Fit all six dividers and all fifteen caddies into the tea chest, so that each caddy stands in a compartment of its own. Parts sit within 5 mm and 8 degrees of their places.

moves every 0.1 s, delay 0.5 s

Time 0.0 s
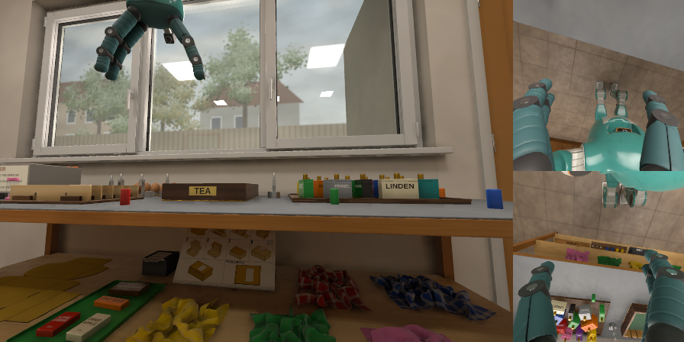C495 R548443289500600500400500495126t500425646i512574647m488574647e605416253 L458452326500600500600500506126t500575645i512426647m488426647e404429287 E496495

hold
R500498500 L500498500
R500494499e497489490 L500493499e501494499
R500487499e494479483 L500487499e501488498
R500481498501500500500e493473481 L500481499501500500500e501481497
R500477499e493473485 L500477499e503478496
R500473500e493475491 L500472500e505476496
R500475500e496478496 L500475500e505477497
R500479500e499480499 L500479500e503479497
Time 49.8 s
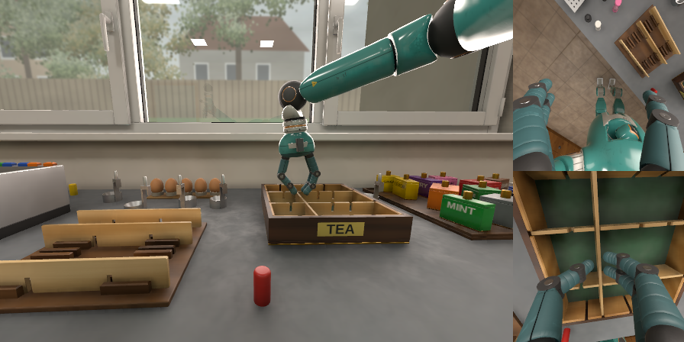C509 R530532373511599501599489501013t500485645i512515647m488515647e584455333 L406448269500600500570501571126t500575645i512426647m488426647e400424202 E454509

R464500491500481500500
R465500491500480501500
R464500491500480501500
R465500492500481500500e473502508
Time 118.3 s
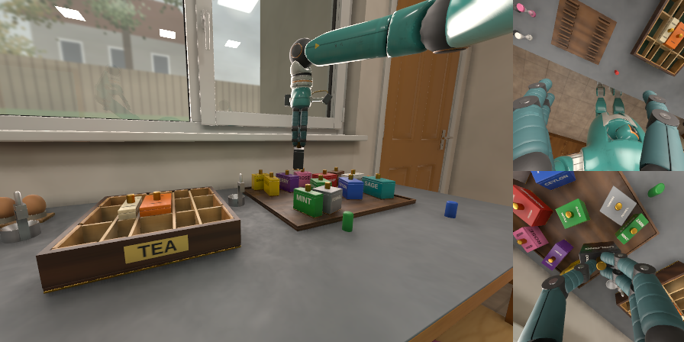C509 R533503394502600508475508404003t500490645i512511646m488509646e581453334 L406449269500600500570501571126t500575645i512426647m488426647e400424202 E454509

B495495574
B495495577
B495495576
B496495574
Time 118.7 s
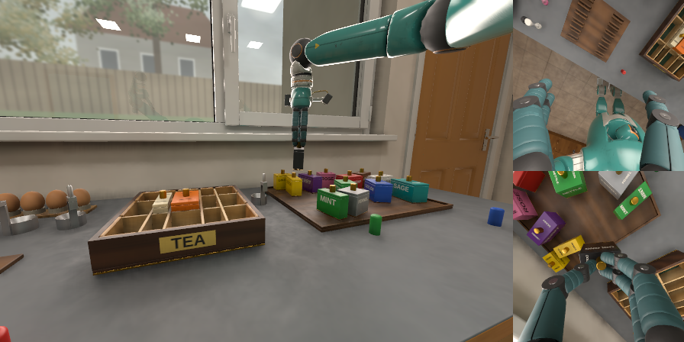C509 R533503394502600508475508404003t500490645i512511646m488509646e581453334 L406449269500600500570501571126t500575645i512426647m488426647e400424202 E454509

B496495569
B496495561
B496496553
B497497543
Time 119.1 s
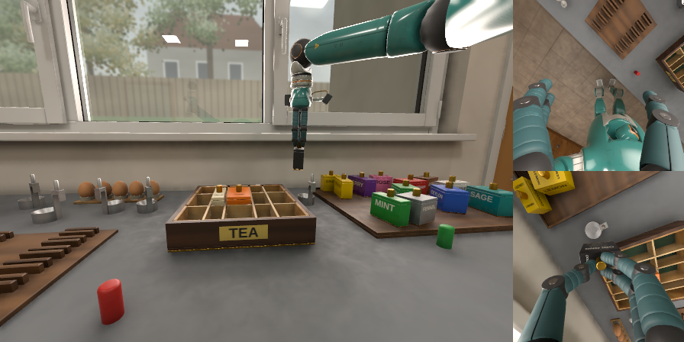C509 R533503394502600507475508404003t500490645i512511646m488509646e581453334 L406449269500600500570500571126t500575645i512426647m488426647e400424202 E454509

Ri500491496m500494498 B498498529
B499499516
hold
Ri500492497m500492497
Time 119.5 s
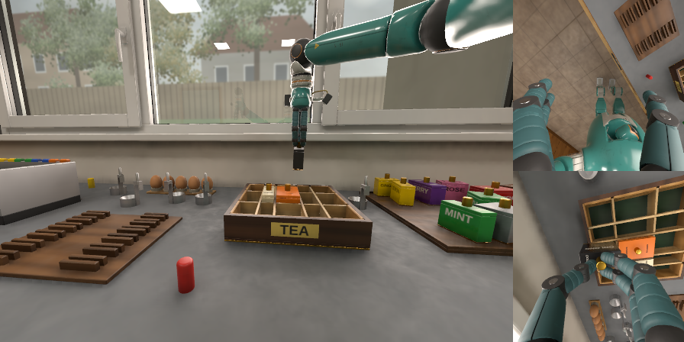C509 R533503394502600507475508404003t500490645i512511646m488509646e579453335 L406449269500600500570500571126t500575645i512426647m488426647e401424200 E454509

hold
hold
hold
R497505500
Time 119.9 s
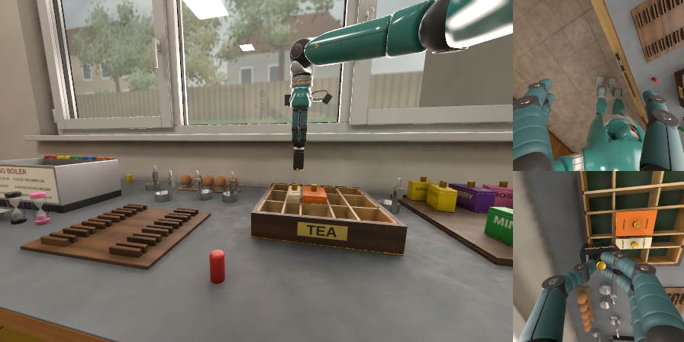C509 R533503394502600508475508404003t500490645i512511646m488510646e581453334 L406449269500600500570500571126t500575645i512426647m488426647e400424202 E454509

R495509500
R496512500
R498512501
R500508500
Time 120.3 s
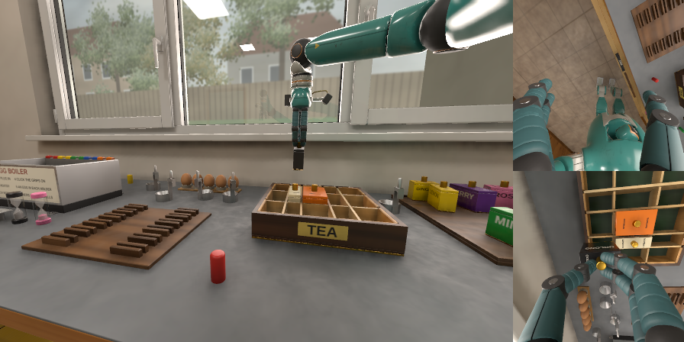C509 R533503394502600508475508404003t500490645i512511646m488509646e581453334 L406449269500600500570501571126t500575645i512426647m488426647e400424202 E454509

R500503500
hold
hold
hold
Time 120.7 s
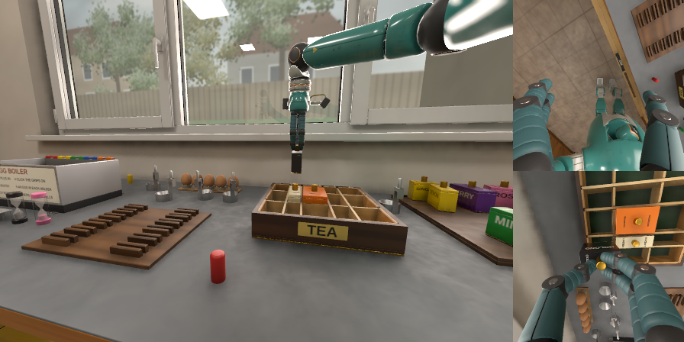C509 R532506395502600508475508404003t500490645i512511646m488509646e581454335 L406449269500600500570501571126t500575645i512426647m488426647e400424202 E454509

hold
hold
R500505500500499499500
R500511500
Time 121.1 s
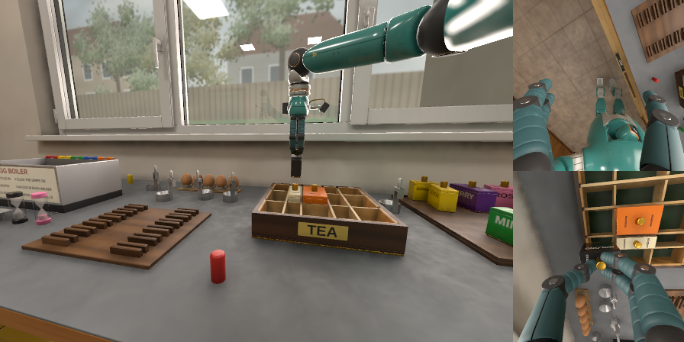C509 R532508395502600508475508404003t500490645i512511646m488509646e581455335 L406449269500600500570501571126t500575645i512426647m488426647e400424202 E454509

R500515500500500499500
R500515500500500499500
R500513500
R500512500
R500511500
R500510499
R500507499499500500500
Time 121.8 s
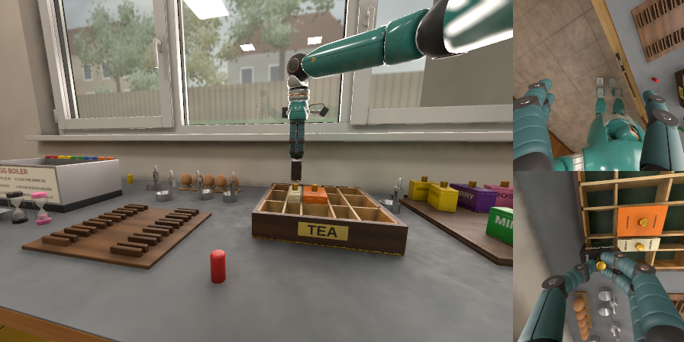C509 R532512395503600508476508403003t500490645i512511646m488509646e581455335 L406449269500600500570501571126t500575645i512426647m488426647e400424202 E454509

R500505499498500501500
R500506502495500501500
R501508505493500501500
R501514506494500502500
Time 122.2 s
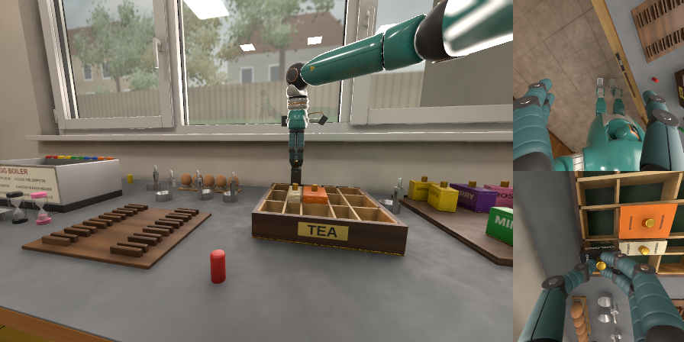C509 R532518395504600508476508403003t500490645i512511646m488509646e581457335 L406449269500600500570501571126t500575645i512426647m488426647e400424202 E454509

R502518505496500501500
R501518503
R500516501499500500500m500493497
R500509500t500505497i500496498m500496498
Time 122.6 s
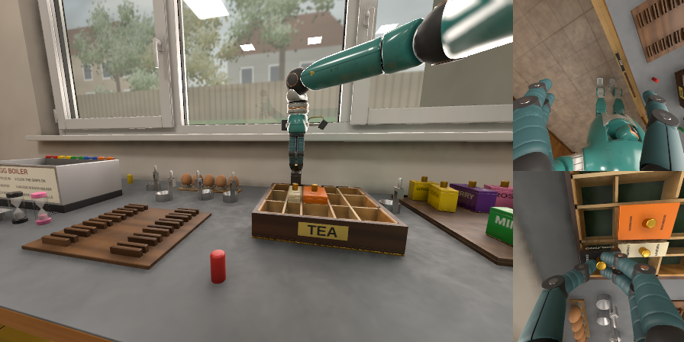C509 R532521395503600504476505403003t500490645i512511646m488509646e580458336 L406449269500600500570501571126t500575645i512426647m488426647e400424202 E454509

R500503500t500498499i500501499m500503499
Rt500493500i500505500m500507500
Rt500492501i500506501m500508501
Rt500493501i500505501m500507501
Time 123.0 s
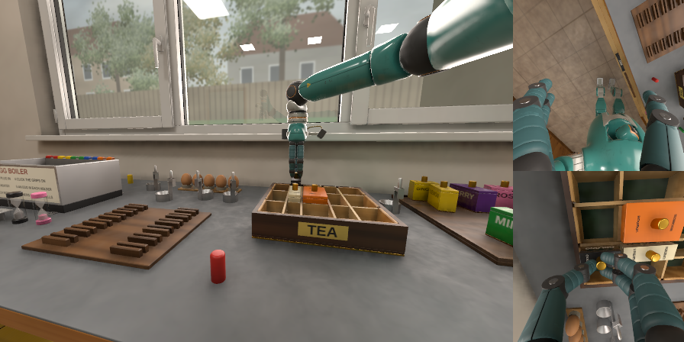C509 R533528396501600497476497403003t500490645i512511646m488509646e576461338 L406449269500600500570501571126t500575645i512426647m488426647e400424202 E454509

Rt500497501m500503501
Ri500501500
Rt500501500
Rm500499500
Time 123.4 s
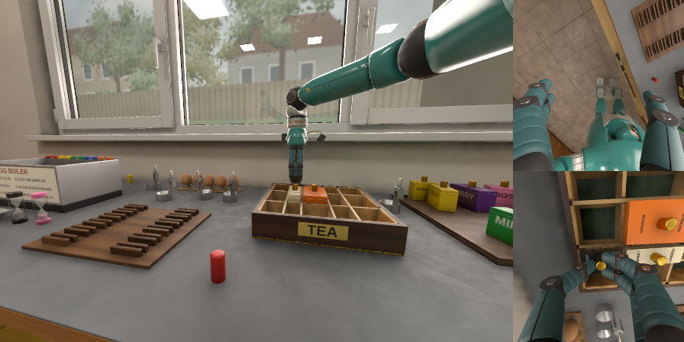C509 R532530396501600497476497403008t500487645i512513646m488512646e576462339 L406449269500600500570501571126t500575645i512426647m488426647e400424202 E454509

hold
R500498500
R500491500
R500482500
R501475500
R500473500
R500483500
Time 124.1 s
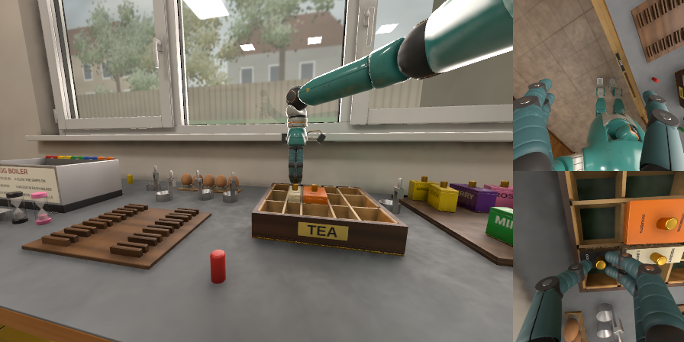C509 R532530396501600497476497403018t500482646i512517647m488517647e576462339 L406449269500600500570501571126t500575645i512426647m488426647e400424202 E454509

hold
R500500500
hold
hold
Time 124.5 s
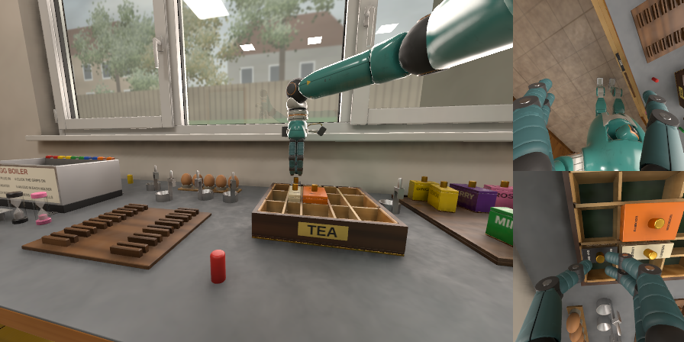C509 R533523396501600497476497403018t500482646i512517647m488517647e576460338 L406449269500600500570501571126t500575645i512426647m488426647e400424202 E454509

B494497500
B484491501
B472485501
B461479501
B453475502
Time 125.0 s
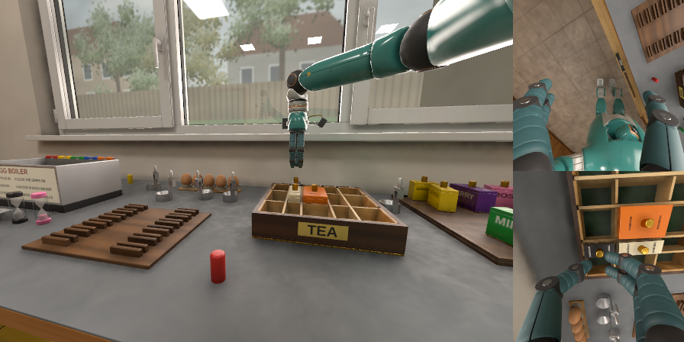C509 R533519396501600497476497403018t500482646i512517647m488517647e576459338 L406449269500600500570501571126t500575645i512426647m488426647e400424202 E454509

B447472503
B445470503
B444470502
B447471502
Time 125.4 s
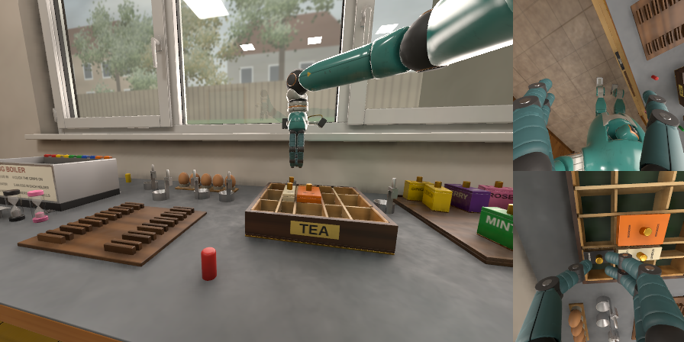C509 R533519396502600497476497403018t500482646i512517647m488517647e577459338 L406449269500600499570500571126t500575645i512426647m488426647e401424202 E454509

B452474502
B459477502
B468482502
B478488501
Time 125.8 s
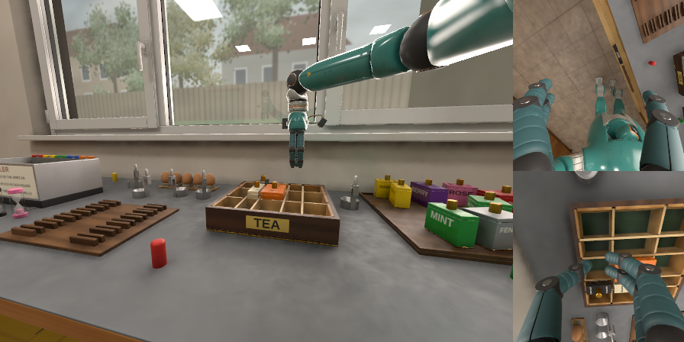C509 R533519396501600497476497403018t500482646i512517647m488517647e576459338 L406449269500600500570500571126t500575645i512426647m488426647e400424202 E454509

R498501501500500500500 B490495500
hold
hold
R498500500
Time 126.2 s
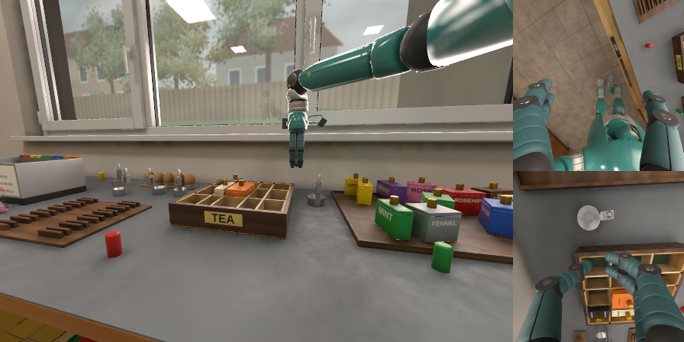C509 R532519396501600497476497403018t500482646i512517647m488517647e576460338 L406449269499600500570501571126t500575645i512426647m488426647e400425202 E454509

hold
hold
hold
hold
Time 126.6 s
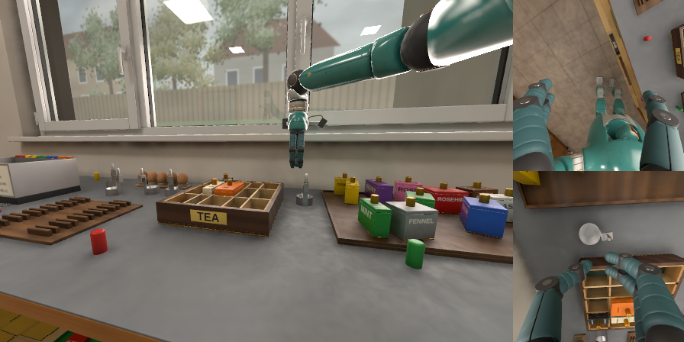C509 R532519397500600497476497403018t500482646i512517647m488517647e576459338 L406448269499600500570501571126t500575645i512426647m488426647e400424202 E454509

hold
hold
R512500500
R524500501
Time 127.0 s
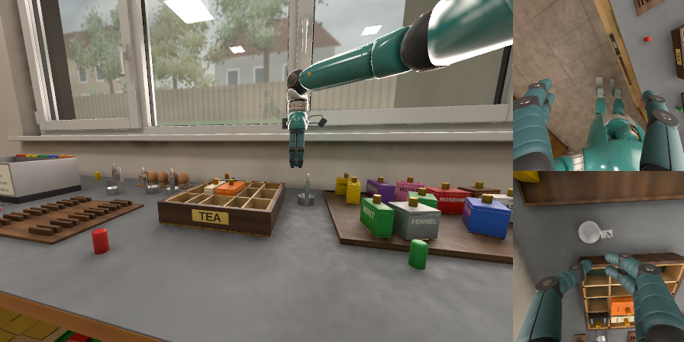C509 R532519396501600497476497403018t500482646i512517647m488517647e576459338 L406449269500600500570501571126t500575645i512426647m488426647e400424202 E454509

R538500502500499500500
R547500502500498501500
R553500502500498501500
R556500502500498500500
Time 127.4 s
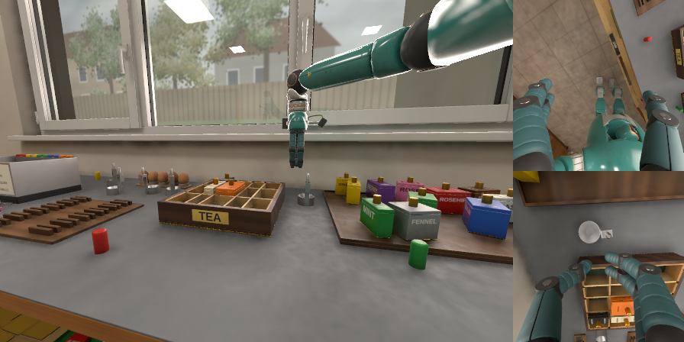C509 R532519396501600497476497403018t500482646i512517647m488517647e576459338 L406449269500600500570501571126t500575645i512426647m488426647e400424202 E454509

R556500503500498500500
R556499503
R556500503500498500500
R555500502500498500500
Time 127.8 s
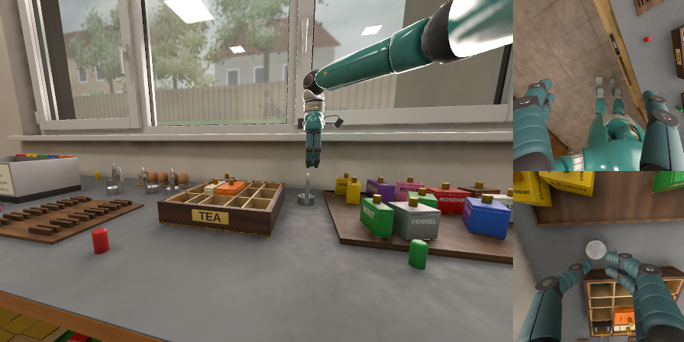C509 R547519397500600497477497403018t500482646i512517647m488517647e584456334 L406449269500600500570500571126t500575645i512426647m488426647e400424202 E454509

R554500502500498501500
R549500502
R540501502501499500500
R528502502
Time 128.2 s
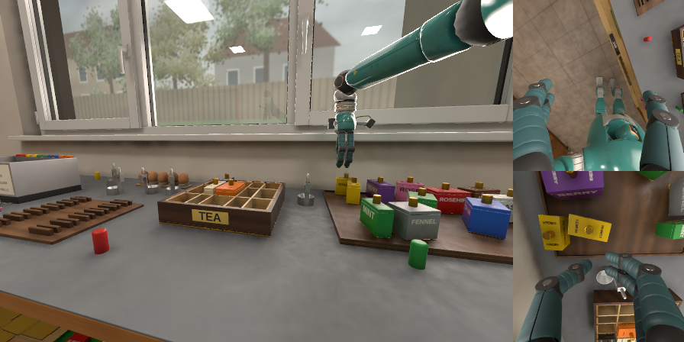C509 R571519398500600497480497402018t500482646i512517647m488517647e591452328 L406449269500600500570500571126t500575645i512426647m488426647e400424202 E454509

R515501501500499499500
R504501500
hold
hold
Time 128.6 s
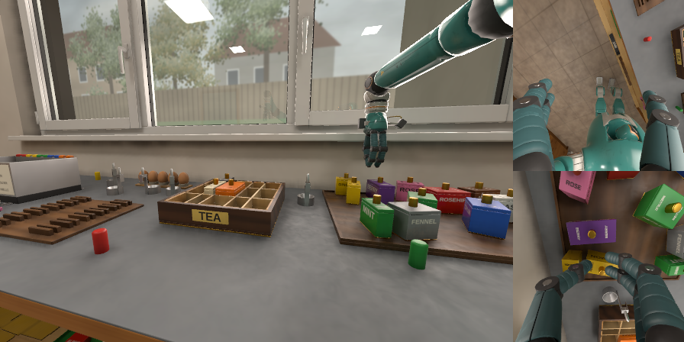C509 R594518398499600496482496402018t500482646i512517647m488517647e593452326 L406449269500600500570500571126t500575645i512426647m488426647e400424202 E454509

hold
hold
hold
R499509501500501500500
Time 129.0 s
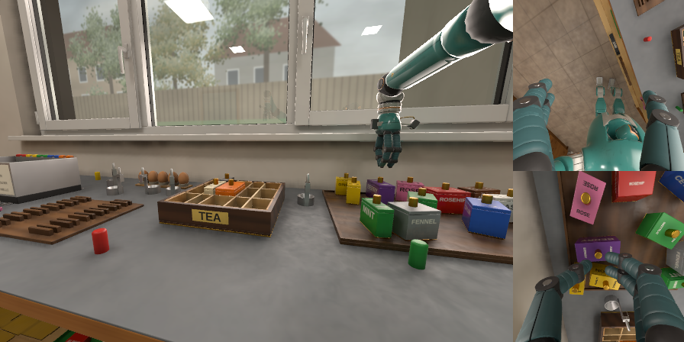C509 R602519399499600497483497401018t500482646i512517647m488517647e593453327 L406449269500600500570500571126t500575645i512426647m488426647e400424202 E454509

R498518502
R498521502
R499519501t500505500i500496500m500495500
R500516500t500506500i500495500m500494500
R500513500i500495500m500494500
R500507500t500506500i500495500m500494500
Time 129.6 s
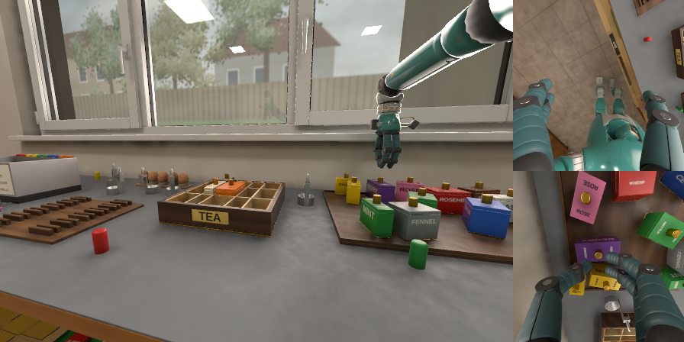C509 R602520399500600497483497402018t500482646i512517647m488517647e593453327 L406449269500600500570501571126t500575645i512426647m488426647e400424202 E454509

Rt500506500i500495500m500499500
R500500500t500500499i500495500
Rt500504498i500497499m500495498
Rt500508496i500495497m500491496
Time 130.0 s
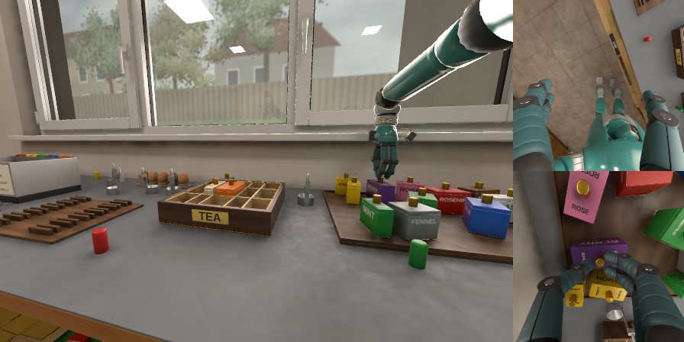C509 R601529399499600497483497402012t500486646i512515647m488514647e592456328 L406449269500600500570501571126t500575645i512426647m488426647e400424202 E454509

hold
Rt500509496i500495497m500492497
Ri500495498
R500498500
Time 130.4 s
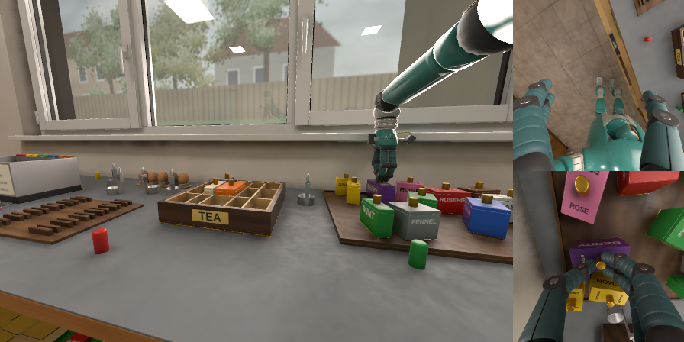C509 R601530399500600497483497402006t500489646i512511647m488512648e592456328 L406449269500600500570501571126t500575645i512426647m488426647e400424202 E454509

R500489500t500508497
R500477500
R501464500
R499455499
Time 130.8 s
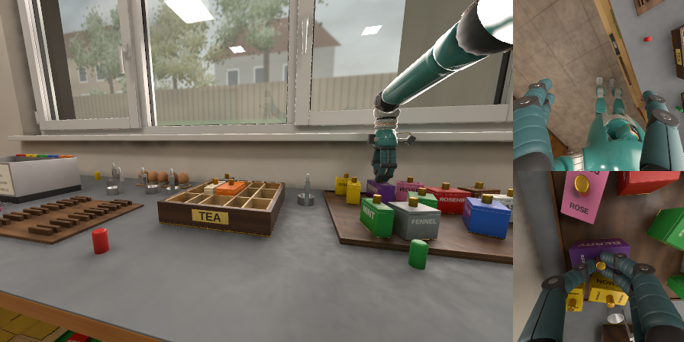C509 R601530399500600497483497402004t500489645i512511646m488510647e592456328 L406449269500600500570501571126t500575645i512426647m488426647e400424202 E454509

R492452498t500510496i500493498m500492497
R483455498t500511495i500492497m500491496
R468469497
R456484495500501500500
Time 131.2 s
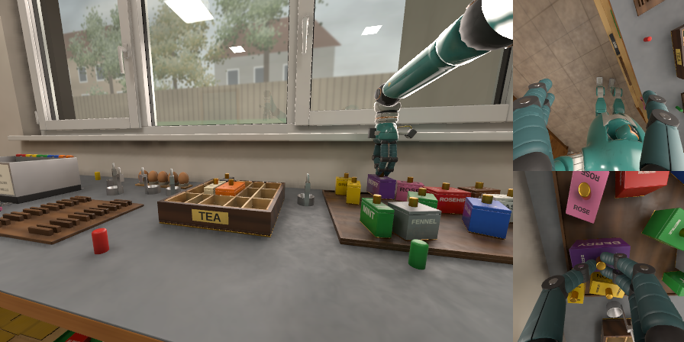C509 R601522399500600497482497402004t500490645i512511646m488510647e593454327 L406449269500600500570501571126t500575645i512426647m488426647e400424202 E454509

R448494494
R446498494500501500500
R446500494501501500500
R446500494
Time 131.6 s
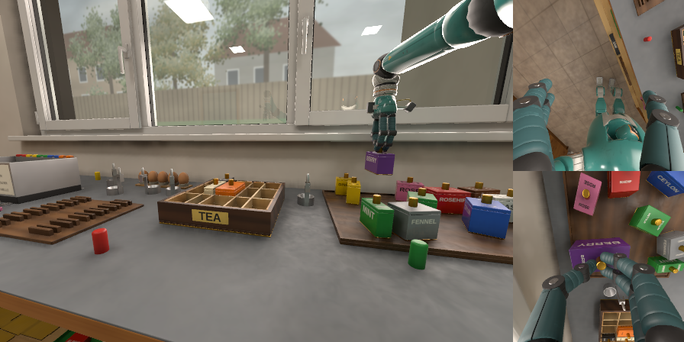C509 R596505399500600497482497402003t500490645i512511647m488510647e593451326 L406449269500600500570501571126t500575645i512426647m488426647e400424202 E454509

R446499494501501500500
R446500495
R446500495501501501500e483509514
R446500494501501501500e480507514
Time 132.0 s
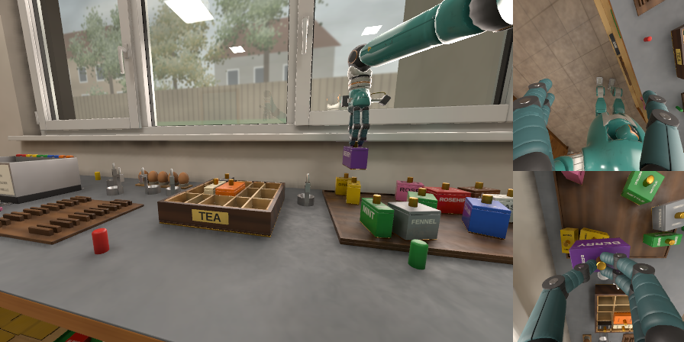C509 R574502397500600498481498402003t500490645i512511646m488510646e593449325 L406449269500600499570501571126t500575645i512426647m488426647e400424202 E454509

R446499494501501500500e476507515
R447500494501501500500
R447499495501501500500
R446500495501501500500
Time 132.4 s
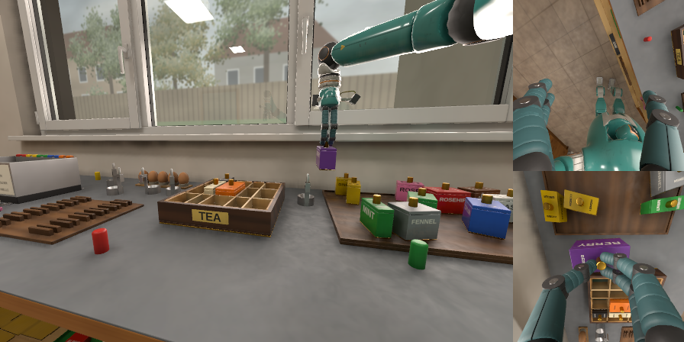C509 R551502395500600499480499402003t500490645i512510646m488510646e589452330 L406449269500600500570501571126t500575645i512426647m488426647e400424202 E454509

R447500494501501500500
R447500494501501500500
R446499494501501500500
R447499495501501500500
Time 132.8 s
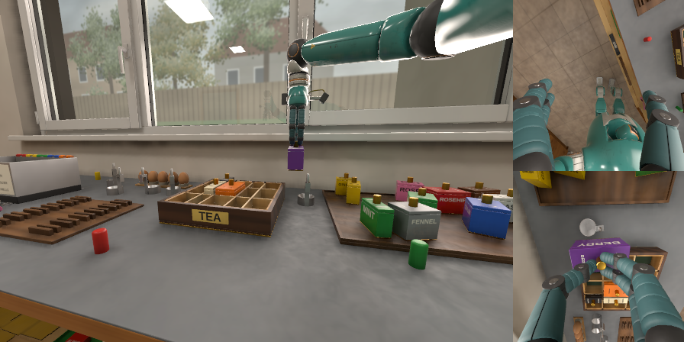C509 R528502392500600501478501402003t500490645i512510646m488510646e579455336 L406449269500600500570501571126t500575645i512426647m488426647e400424202 E454509

R446500495501501500500
R448500495501501500500
R454499495501501500500
R465499496
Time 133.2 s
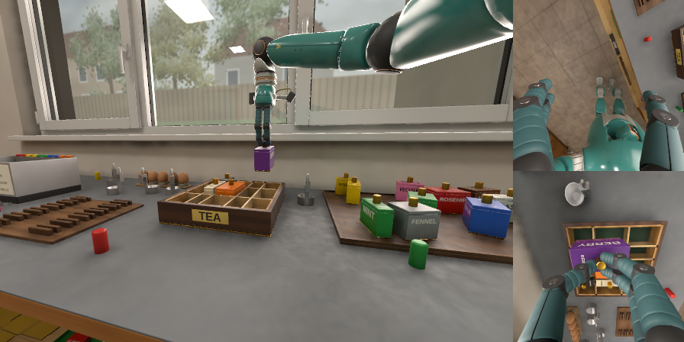C509 R505502390501600503477503403003t500490645i512510646m488510646e563459342 L406449269500600500570501571126t500575645i512426647m488426647e400424202 E454509

R481500498
R494500499
hold
hold
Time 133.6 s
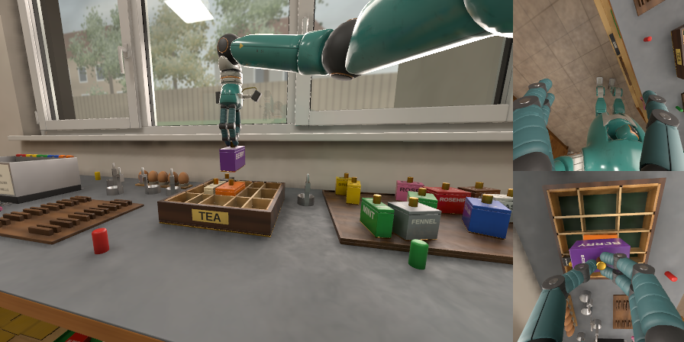C509 R482502388501600504475504403003t500490645i512510646m488510646e543461344 L406449269500600500570501571126t500575645i512426647m488426647e400424202 E454509

B501501500
B509504500
B522510499
B534515498
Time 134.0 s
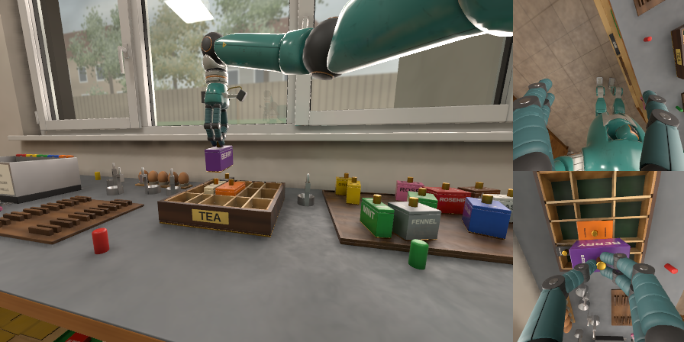C509 R475502387501600504475504403003t500490645i512510646m488510646e534461343 L406449269500600500570501571126t500575645i512426647m488426647e400424202 E454509

B538517497
B532514498
B518507499
hold
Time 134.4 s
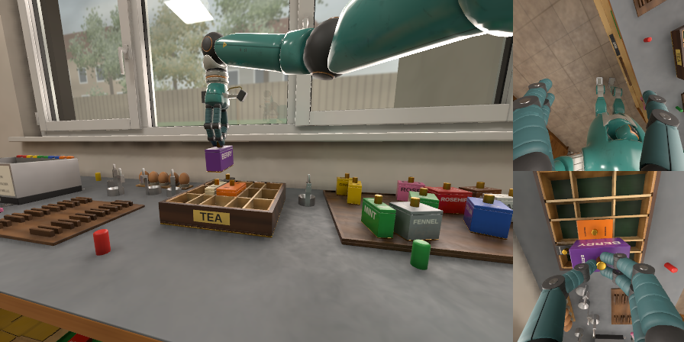C509 R475502387500600504475504403003t500490645i512510646m488510646e534461343 L406448269499600500570501571126t500575645i512426647m488426647e400425202 E454509

hold
hold
hold
R497501501
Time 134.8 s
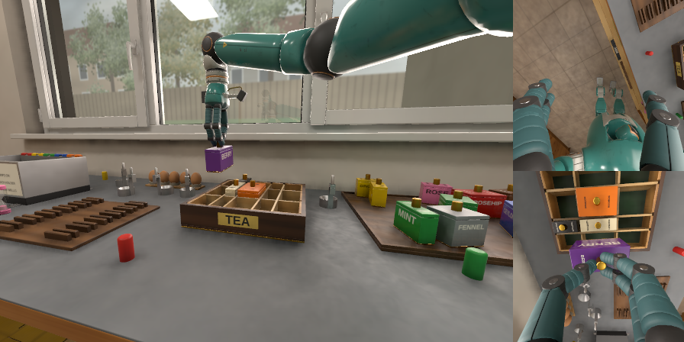C509 R475503387501600504475504403003t500490645i512510646m488510646e537461343 L406449269500600499570500571126t500575645i512426647m488426647e403424201 E454509

hold
hold
hold
hold
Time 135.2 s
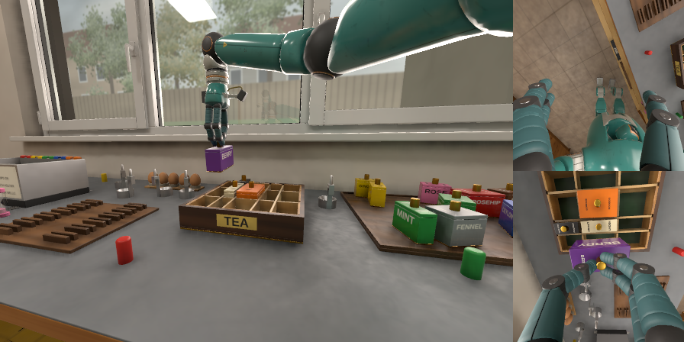C509 R475502387501600504475504403003t500490645i512510646m488510646e534461344 L406448269500600500570501571126t500575645i512426647m488426647e400424202 E454509

R500505500
R501510499
R501513499
R500511499
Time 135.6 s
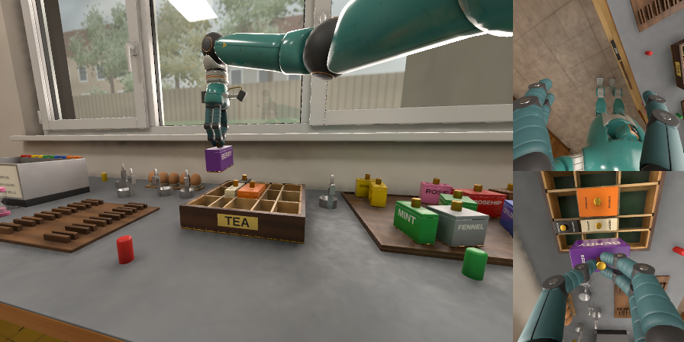C509 R475502387501600504475504403003t500490645i512510646m488510646e534461343 L406449269500600500570501571126t500575645i512426647m488426647e400424202 E454509

R500507500
hold
R500500500
hold
